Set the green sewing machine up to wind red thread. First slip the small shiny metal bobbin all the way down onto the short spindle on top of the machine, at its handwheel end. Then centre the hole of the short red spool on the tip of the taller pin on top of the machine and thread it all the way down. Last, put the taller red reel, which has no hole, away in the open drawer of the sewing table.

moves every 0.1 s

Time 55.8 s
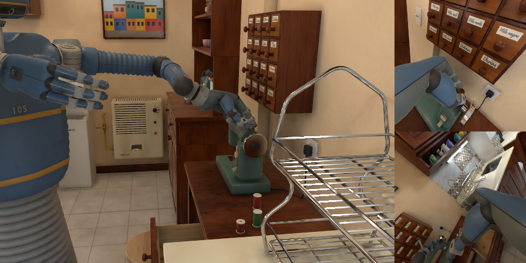C516 R419535516575527560559511420154t526483696i537667699m507668700r478668694e272460453 L552591608567564462451500413010t527450698i529400700m511428603r481432592e453543705

Lt500503500i500497500
Lt500504500i500496500
Lt500507500i499493500m500500503r500501503
Lm500503506r500502508
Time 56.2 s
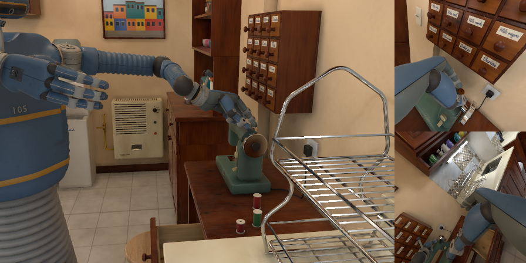C516 R419535516575527560559511420154t526483696i537667699m507668700r478668694e272460453 L552591608567564462451500413017t526454698i529395701m511428604r481432593e453543705

Li499497499m500501505r500501509
Lm500503508r500501509
Lm500503507r500501506
L496495501t500505500i499495500m499502506r500502504
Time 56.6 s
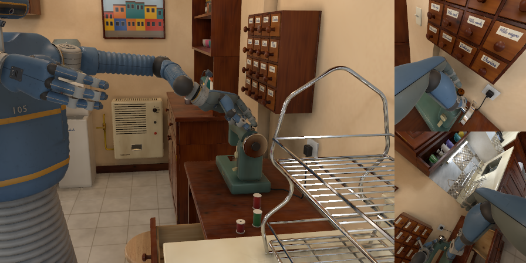C516 R419535516575527560559511420154t526483696i537667699m507668700r478668694e272460453 L552591608567564462451500413020t526458698i528392700m511432613r481434604e453543705

L491491504m499500504r500501502
L485485506
L478479508t500502500m500499503r500500501
L471477501m500498502e498499504
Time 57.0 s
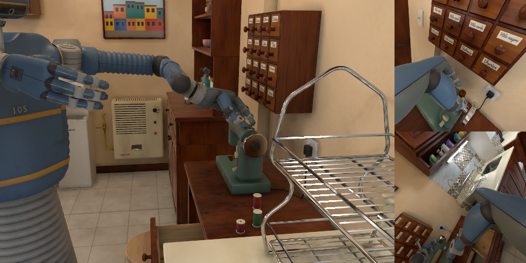C516 R419535516575527560559511420154t526483696i537667699m507668700r478668694e272460453 L549588610567564462451500413027t526463698i527387700m511432617r481435606e452541707

L464478487m500498502
L460483471501501501500i500501500m500498502
L459491457
L463502449501501502500
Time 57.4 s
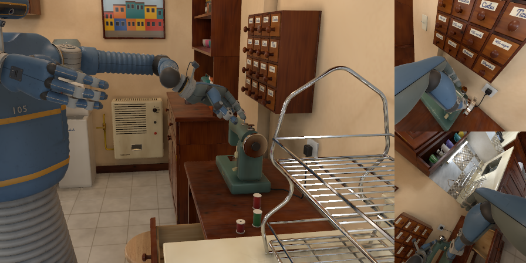C516 R419535516575527560559511420154t526483696i537667699m507668700r478668694e272460453 L538583604566564462450500413029t526463698i527386700m511430619r481435606e453541705

L469515445e520516449
L475527445501501502500
L481538446
L485545447501501501500
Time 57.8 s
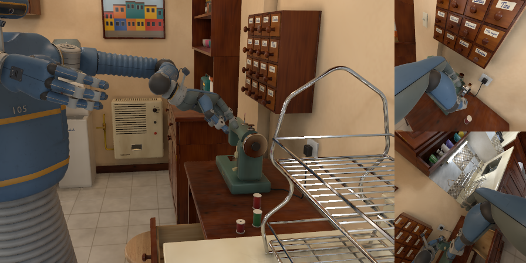C516 R419535516575527560559511420154t526483696i537667699m507668700r478668694e273460453 L530590588565566462450500413029t526463698i527387700m511430619r481435606e459546690

L487548448501501501500
L488549448501501501500e507528446
L488549448501502502500e504529446
L488549448e501531446
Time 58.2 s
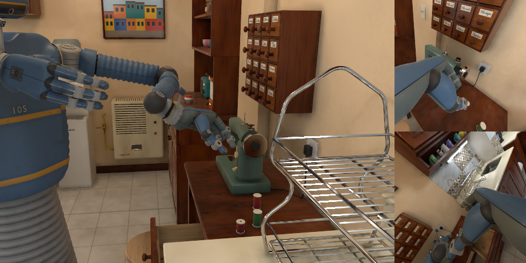C516 R419535516575527560559511420154t526483696i537667699m507668700r478668694e273460454 L526606572564567463449501414029t526463698i527387700m511430619r481436606e462554673

L488549449
L488549449500502501500
L488548449500502501500
L488548449500502502500
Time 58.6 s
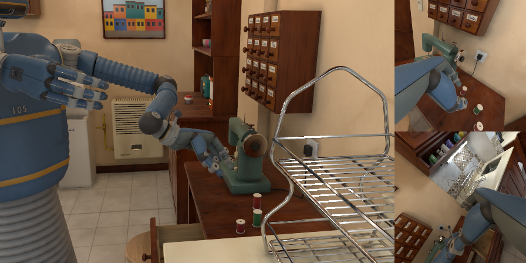C516 R419535516575527560559511420154t526483696i537667699m507668700r478668694e273460454 L523622556562569463448501414029t526463698i527387700m511430619r481436606e461562657

L489546451e489527446
L490541456500501502500e488525451
L491536462e487522457
L492527470500501501500e489517465
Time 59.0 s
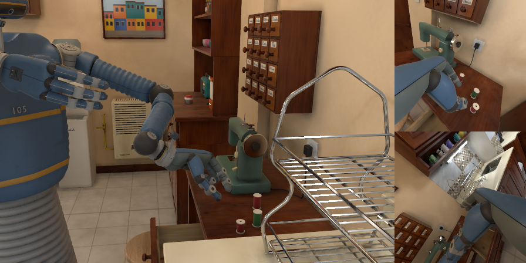C516 R419535516575527560559511420154t526483696i537667699m507668700r478668694e273459454 L520636541561570463448500415029t526463698i527387700m511430619r481436606e458570641

L494520478
L495513486
L498506494500501500500
hold
